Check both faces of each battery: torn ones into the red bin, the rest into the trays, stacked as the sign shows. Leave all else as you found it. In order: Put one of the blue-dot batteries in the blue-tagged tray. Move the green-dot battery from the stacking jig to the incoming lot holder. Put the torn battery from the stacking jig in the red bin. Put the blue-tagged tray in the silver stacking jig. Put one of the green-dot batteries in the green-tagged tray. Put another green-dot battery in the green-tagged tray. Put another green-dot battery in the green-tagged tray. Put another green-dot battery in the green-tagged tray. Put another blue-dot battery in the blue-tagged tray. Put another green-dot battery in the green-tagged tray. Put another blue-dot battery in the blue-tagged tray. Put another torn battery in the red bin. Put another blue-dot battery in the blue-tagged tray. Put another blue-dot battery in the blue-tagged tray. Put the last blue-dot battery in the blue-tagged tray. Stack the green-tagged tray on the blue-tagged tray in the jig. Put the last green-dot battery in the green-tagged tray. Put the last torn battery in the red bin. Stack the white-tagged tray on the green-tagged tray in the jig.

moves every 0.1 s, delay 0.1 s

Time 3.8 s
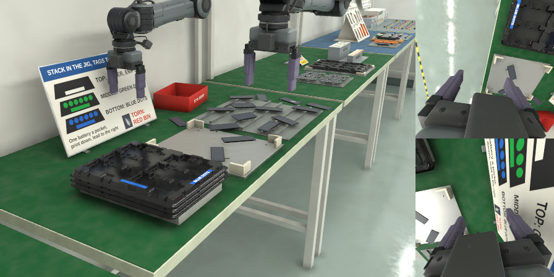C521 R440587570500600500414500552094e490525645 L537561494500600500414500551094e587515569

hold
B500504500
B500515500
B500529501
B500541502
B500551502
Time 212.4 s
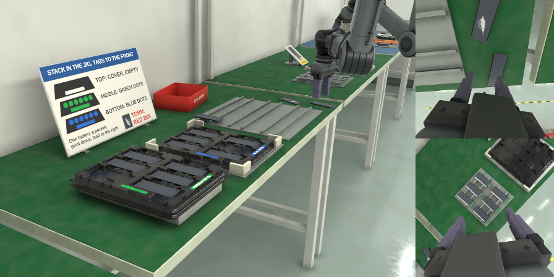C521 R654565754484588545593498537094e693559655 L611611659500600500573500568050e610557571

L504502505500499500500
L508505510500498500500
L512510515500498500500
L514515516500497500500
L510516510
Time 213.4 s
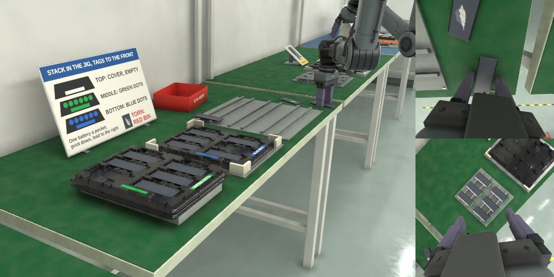C521 R654565754484588545593498537094e693559655 L617622666500600499570500571050e617556578

hold
L499500501500500500460
L499500501500500500460
L499501500500500500460
L500501500
hold
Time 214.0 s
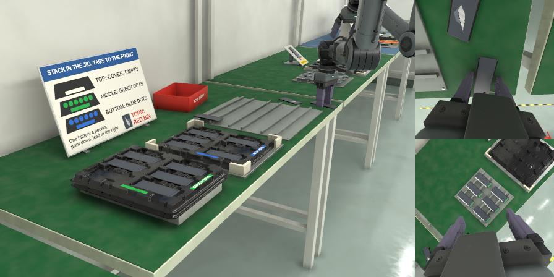C521 R654565754484588545593498537094e693559655 L617622666500600500570500571050e618556578

L500501500500500500460
L501501500500500500490
L501501500500500500490
L501501500500500500490
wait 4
L500492499
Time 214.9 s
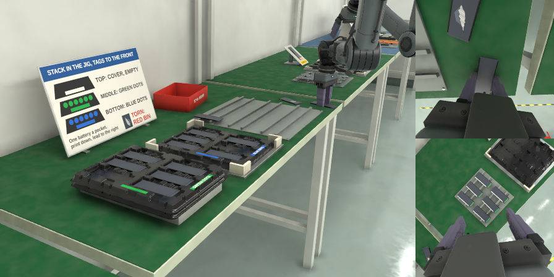C521 R654565754484588545593499537094e693559655 L617622666500600500570500571037e618556578

L497482496500500501500
L488477486498500503500
L478478474495499504500
L471484465494499505500e468503476
L467489460493499506500e468501471
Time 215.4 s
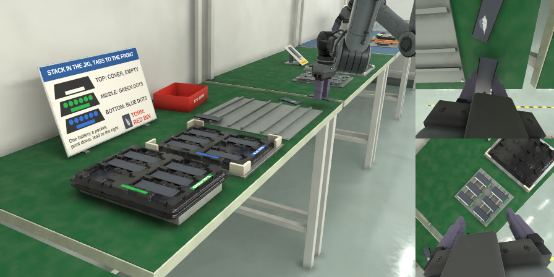C521 R654565754484588544593499537094e693559655 L610612658495600496569506572037e609557574

L465493457492499507500
L464495457493499507500
L465495457493499507500
L465495457492499507500
L465495458492499507500
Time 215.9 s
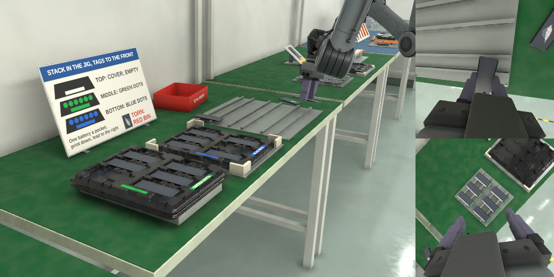C521 R654566754484588544593499537094e693559655 L588608632481596481566527571037e588555554

L465495458493499507500
L465495457493499507500
L465495457493499507500
L465494458493499507500
L465494458493499507500e479481472
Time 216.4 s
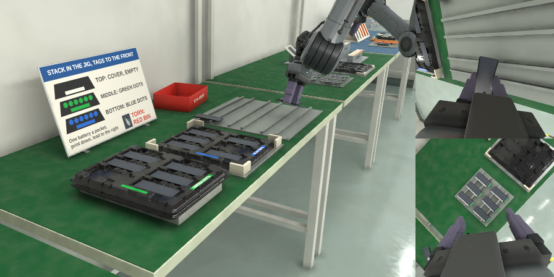C521 R654566754484588544593499537094e693559655 L569605608469590469560544567037e575547538

L465494458493499507500e480480473
L465494458493499507500e483480473
L466494457493499507500e485479473
L466494458494499507500
L465494458494499507500
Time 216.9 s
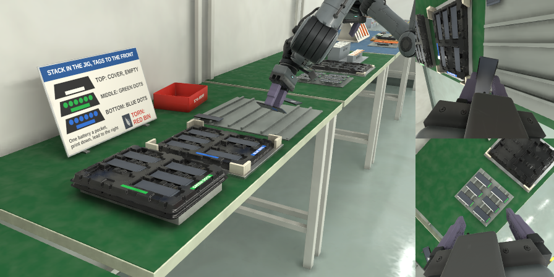C521 R654566754484588544593499537094e693559655 L549601585458580457551560562037e566536522

L465494458493499507500
L466494458493500508500
L466493458493500508500
L466493458493499507500
L466494458494499507500
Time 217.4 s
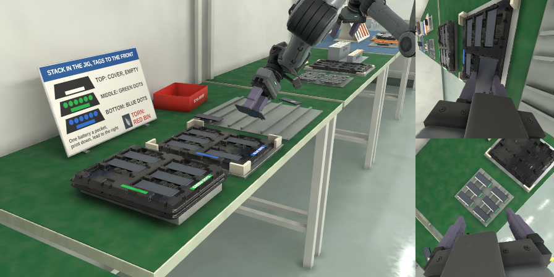C521 R654566754484588544593499537094e693559655 L529598561448567447541574553037e561523510

L466494458494500507500
L466493458493500507500
L466493459493499508500
L467493461494499507500
L473494467495500506500
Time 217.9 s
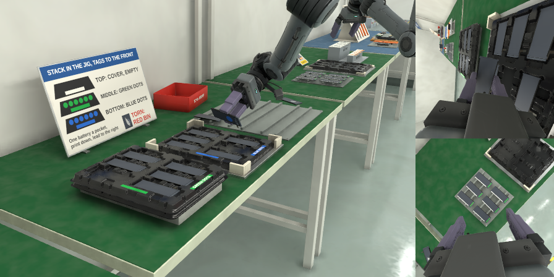C521 R654565754484588544593499537094e693559655 L510594538440552439529585544037e559512503

L481496475496500505500
L489498487
L495499495
hold
hold
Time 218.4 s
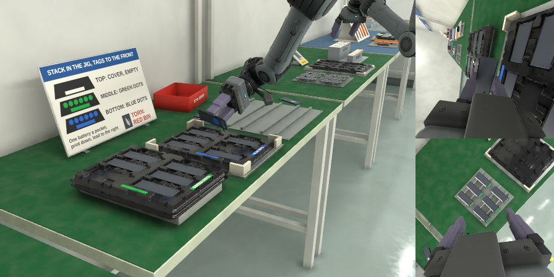C521 R654566754484588545593498537094e693559655 L504593531438547437526588541037e559509501

L502503502503500498500
L504505503506500496500
L506508503508499493500
L506509504510499491500
L507509503512499491500e549537494
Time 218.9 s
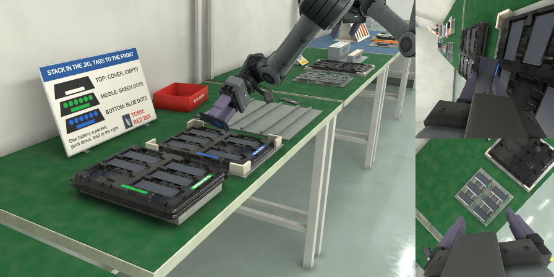C521 R654566754484588544593499537094e693559655 L506596533444559442533580550037e566514499

L506508503512499492500
L506509503512499491500
L506508503513498490500
L507509503513498490500
L507509503513498490500
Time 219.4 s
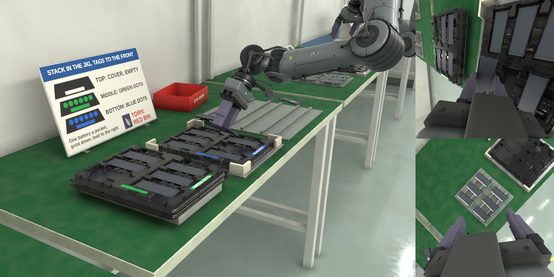C521 R654566754484588545593498537094e693559655 L511602534461583460545556570037e605543508

L508509504513498489500
L509509504513498488500
L509509505513497488500
L509509505513497488500
L509509505513498489500
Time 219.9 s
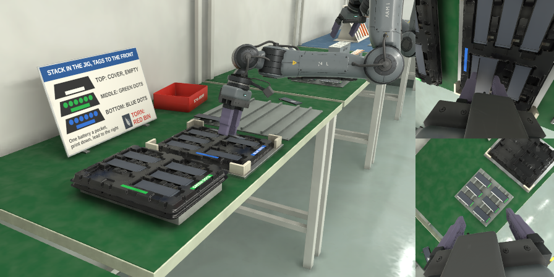C521 R654565754484588545593498537094e693559655 L516607537483597482551525582037e615557539

L509508504513498489500
L508507504511498489500
L505505503507498492500
L503502502504499495500
L502501501
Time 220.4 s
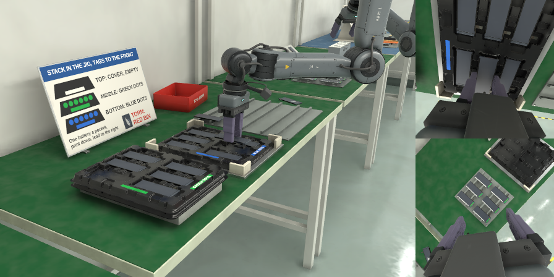C521 R654565754484588545593499537094e693559655 L519610539499600498551502586037e610559552

L501500500501500499500
L500500500
hold
hold
hold
L500505500
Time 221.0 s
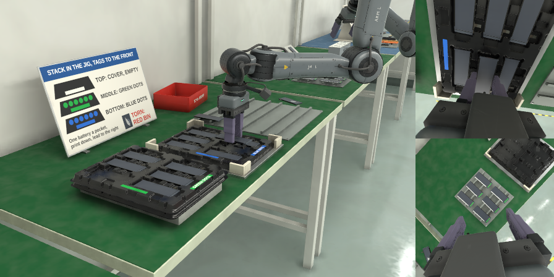C521 R654566754484588545593498537094e693559655 L519610539500600500551500586037e608559553

L500509500
L500510500
L500509500
L500507500
L500506500
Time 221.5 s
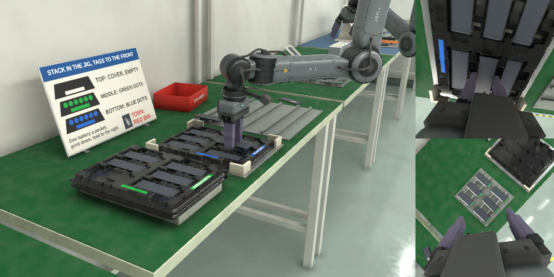C521 R654565754484588545593498537094e693559655 L520615539500600500551500586037e608559554

hold
L500501500500500500510
L500500499500500500507
hold
L500500500
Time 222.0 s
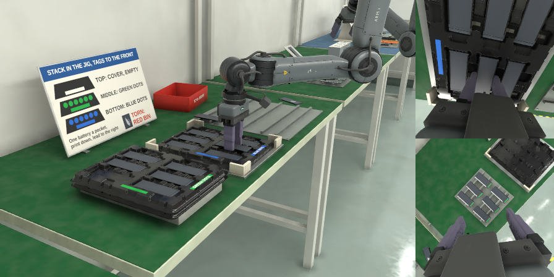C521 R654566754484588545593498537094e693559655 L520616539500600500551500586041e608559554

hold
hold
hold
hold
L500494500
L500488500
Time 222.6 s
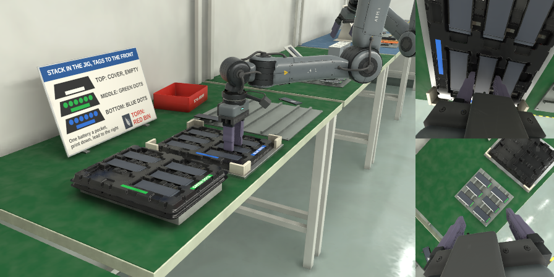C521 R654566754484588545593498537094e693559655 L520615539500600500551500586044e608559554

L500486500
L500488500
L500492500
hold
hold
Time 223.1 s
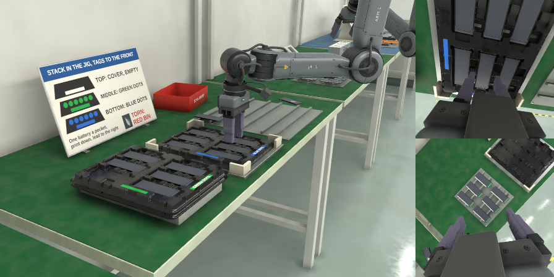C521 R654566754484588545593498537094e693559655 L520610539500600500551500586044e609559553

L500500500
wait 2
B504501500
B516503500
B532506500
B543508500
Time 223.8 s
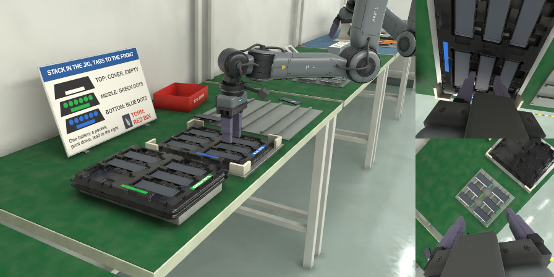C521 R651566756484588544593498537094e691559657 L517610540501600500551500586044e606559555

B547509500
B543508500
B531506500
B515503500
hold
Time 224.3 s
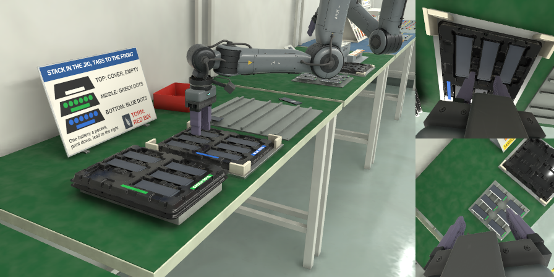C521 R629565768484588545593499537094e670559669 L495610553500600500551500586044e585559567

hold
hold
hold
hold
hold
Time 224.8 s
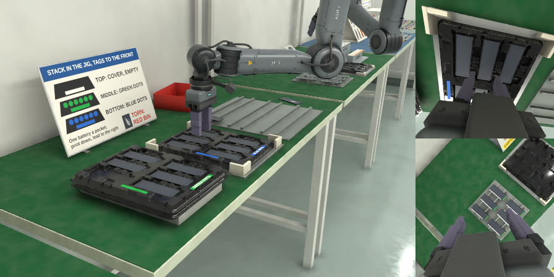C521 R631565767484588545593499537094e670559668 L497610552500600500551500586044e586559567

L500498493500504500482
L499496486499508500500
L498494478498513501500
L499493472498517501500
L499493470498518501500
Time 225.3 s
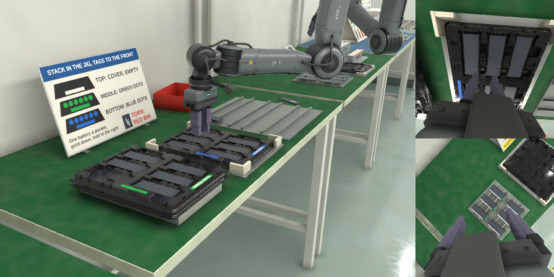C521 R631566767484588545593498537094e670559668 L496608543499600498566502575026e584558565

L498492469498518501500
L497492469498518500500
L496493469497518500500
L494494470497518500500
L493494470498518500500
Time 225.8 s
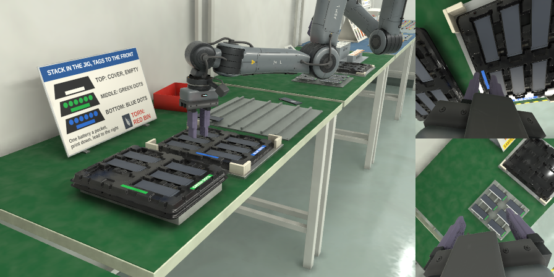C521 R631566767484588544593499537094e670559668 L494604526497600494588505547026e579558562

L492494470498519500500
L490494470497519500500
L488496470497518500500
L487497471497518500500
L485497471497518500500
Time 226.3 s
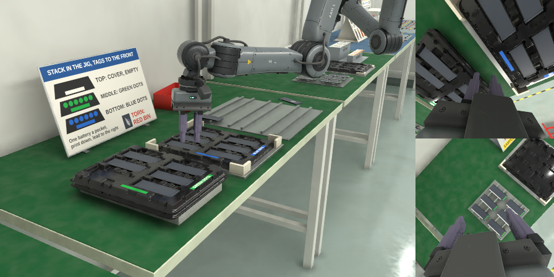C521 R631566767484588544593499537094e670559668 L488601509495599491599506512026e570555555

L484497472497518499500
L482497472496518499500
L480498472496518500500
L480499472497518499500
L479499473497518499500
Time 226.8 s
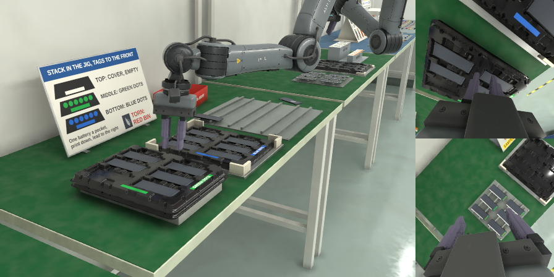C521 R631565767484588544593499537094e670559668 L477600493493599487597504477026e560548542

L478498473497518499500
L480499474497517499500
L484499480497513499500
L490499486498509500500
L495500493499505500500
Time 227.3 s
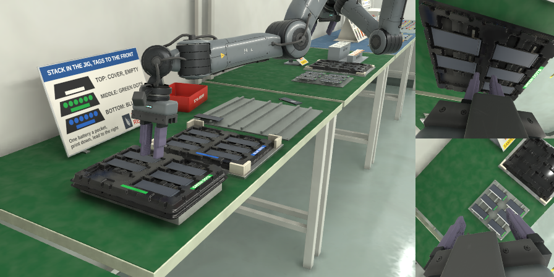C521 R631566767484588544593499537094e670559668 L468600482491598484588500452026e552539531

L498500497
L499500500
hold
hold
hold
L500507500500500500497
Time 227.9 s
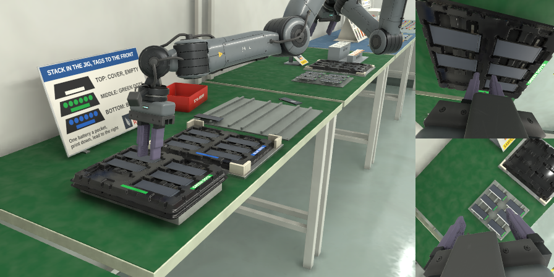C521 R631566767484588545593498537094e670559668 L467600480491598484586500449026e550537529

L500514500
L500516500
L500514500
L500511500
L500508500
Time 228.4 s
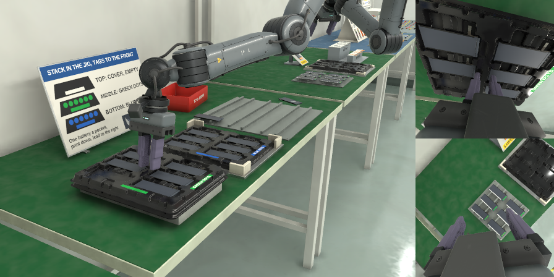C521 R631566767484588545593498537094e670559668 L467606480491598484586500449023e550536528

L500505500
hold
hold
L500500500500500500496
hold
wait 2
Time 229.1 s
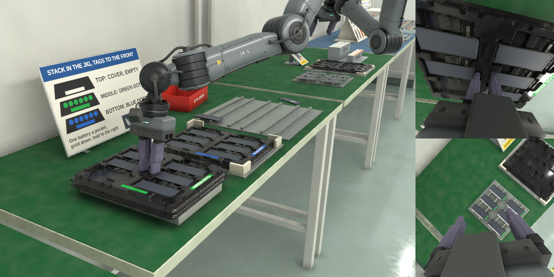C521 R631566767484588545593498537094e670559668 L467608480491598484586500449019e550536528

L499500500500500500496
hold
L500500500500500500496
hold
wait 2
L501494501
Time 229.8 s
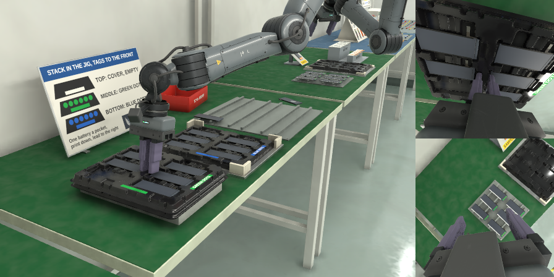C521 R631566767484588545593498537094e670559668 L467608480491598484586500449015e549536528

L503488505e506509507
L508489515e514517515
L514494527
L521498536
L525499542
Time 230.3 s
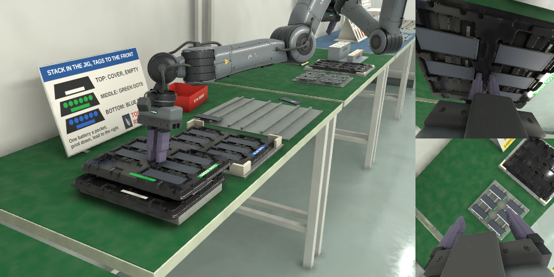C521 R631565767484588545593498537094e670559668 L473604491491598484586500449015e559546537

L526500544
L526500544
L526500544
L525500545
L525501545
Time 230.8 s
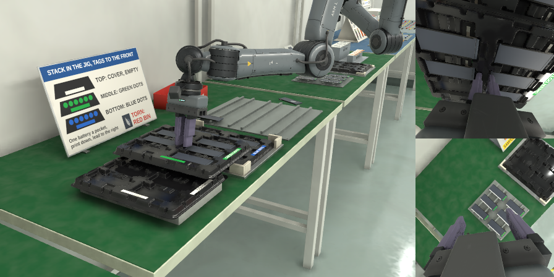C521 R631565767484588545593498537094e670559668 L488604516491598484586500449015e576556553

L526500544
L526500544
L524501543
L520504537
L516507528
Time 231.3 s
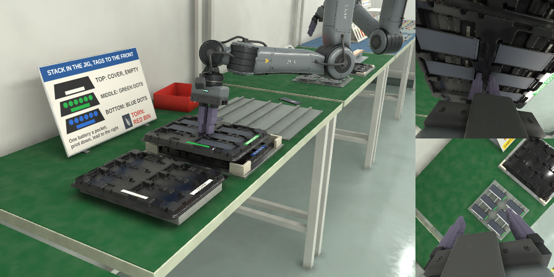C521 R631565768484588545593498537094e670559668 L501604537491598484586500449015e591558561

L511509520
L507509513
L503506507
L501502503
hold
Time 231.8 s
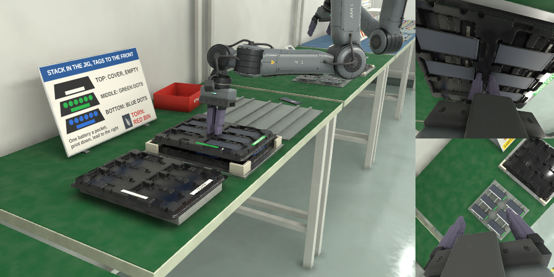C521 R631565767484588545593498537094e670559668 L506609546491598484586500449015e599558560

hold
hold
L500502500
L500504500499501500500
L501506499
L501506499500500500500
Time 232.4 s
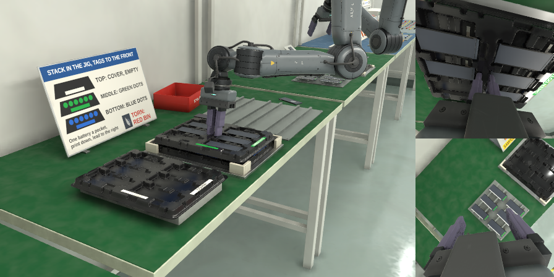C521 R631565767484588545593498537094e670559668 L506611546491598483586499449015e599557558

L500506500
L500505501
L500503500
L499502500500500500510
L499501500500500500509
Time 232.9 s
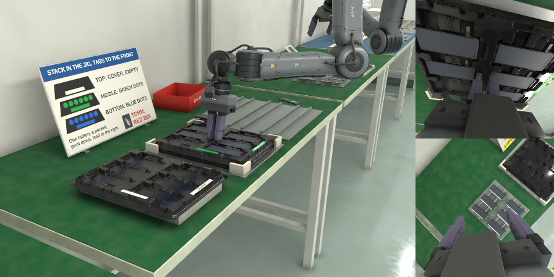C521 R631565767484588545593498537094e670559668 L506613546491598484586500449015e599557556

hold
hold
hold
hold
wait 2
L500492501500499500500
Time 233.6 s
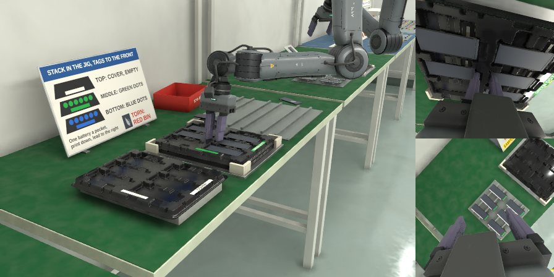C521 R631566767484588545593498537094e670559668 L506613546491598484586500449024e599557556

L500484503500498500526
L499483511501493501500
L499487519503487501500
L499494524503484501500
L498499526503483501500
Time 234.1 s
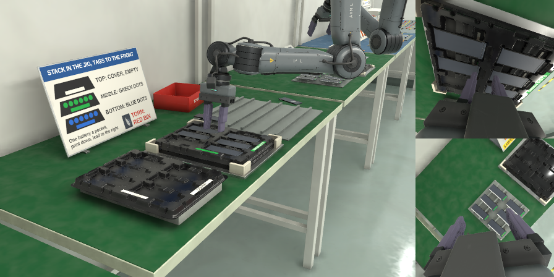C521 R631566767484588545593498537094e670559668 L506606552492599485592502462050e599558562

L499501525503482501500
L498501525503482502500
L498501526503483502500
L498501526503483501500
L498501526503483501500
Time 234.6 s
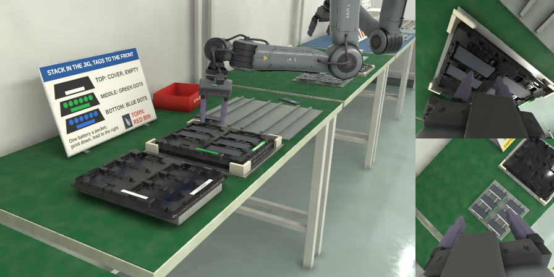C521 R631566767484588545593498537094e670559668 L505607566493599488600506495050e597558562

L498501525503483501500
L499501525503482500500
L498501526503482500500
L497501526503483501500
L498501526503483501500
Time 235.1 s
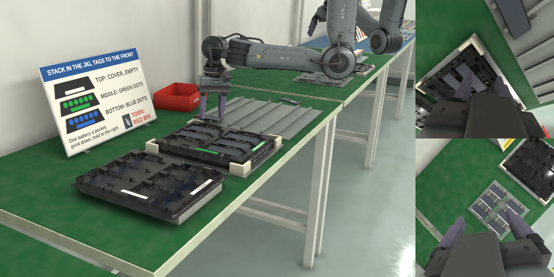C521 R631566767484588545593498537094e670559668 L504607579496600491596506526050e594558563

L499501526503483500500
L499501526503483500500
L498500526502482500500
L498500525502482500500
L498501525503483499500
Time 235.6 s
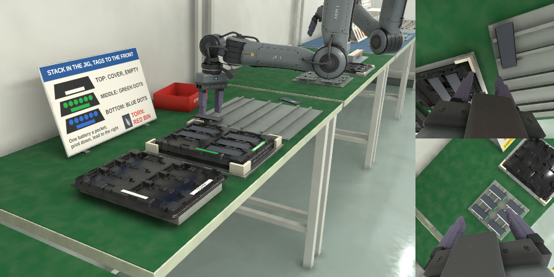C521 R631566767484588545593498537094e670559668 L503608595498600495580505560050e588559566

L498501526503483499500
L498501526502483500500
L498500523502484500500
L499500518502487499500
L499500513501491499500
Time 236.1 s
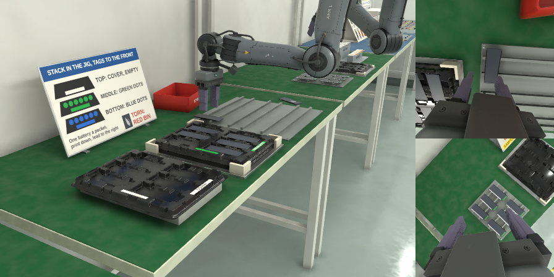C521 R631566767484588545593498537094e670559668 L502608609499600499557501582050e584558570

L500501507
L500500502500499500500
L500500500
hold
hold
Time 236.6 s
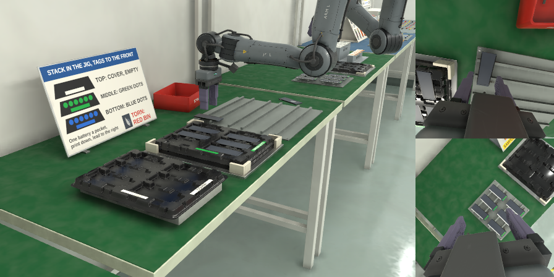C521 R631566767484588545593498537094e670559668 L502608611500600500551500586050e583558571

L500507501
L500515501
L501518501
L501518501
L500515501
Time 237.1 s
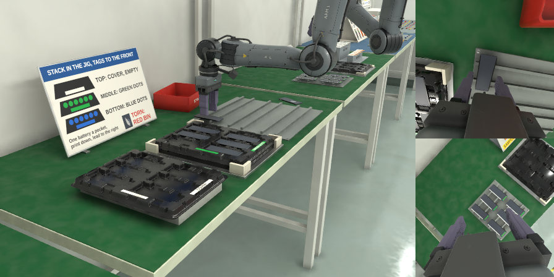C521 R631565767484588545593498537094e670559668 L502616612500600500551500586050e583558572

L500510500
L500505500
L500502500
L500501500
L500501500500499500460
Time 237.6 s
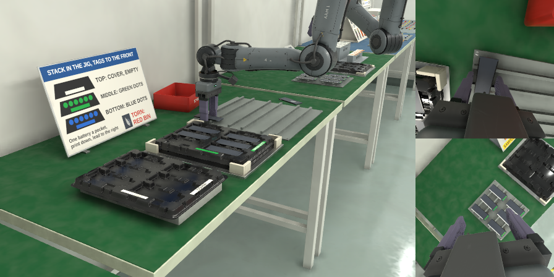C521 R631566767484588545593498537094e670559668 L502619612500600500552500586050e583558573

L500500500500499500460
L500500500500500500460
L500500500
L500500500500500500460
hold
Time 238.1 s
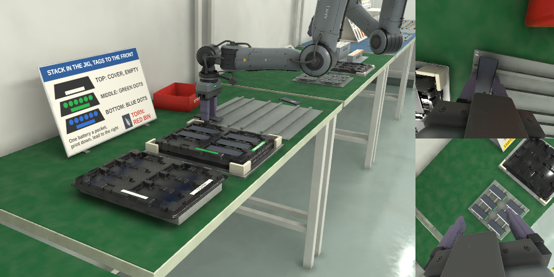C521 R631566767484588545593498537094e670559668 L502619612500600500551500586037e583558573

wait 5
L500492499
L498484495
L493481481
L488481467
L486485458
